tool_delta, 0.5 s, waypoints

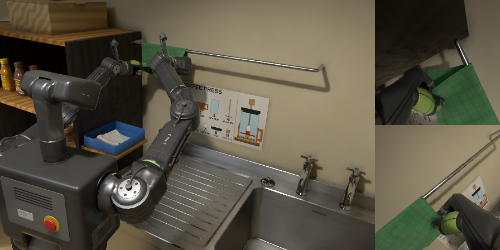R -22 320 1400, -17 34 92, 98 -3 19, 0, tips 14 38 125, 17 51 126, 7 45 63, -10 43 56, -22 42 51. L -172 360 1512, 92 5 39, 38 -34 -86, 3, tips 15 -31 124, 16 -54 126, 6 -43 74, -10 -40 66, -21 -39 60. Base. Camera 832, 2 40 92, 100 -4 0

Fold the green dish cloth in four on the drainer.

R499500499t503518493i503484493m500499502r500500500l501498501 L500501499500500500497t500496500i501506498m499500499r500500500l500500500 B500500500
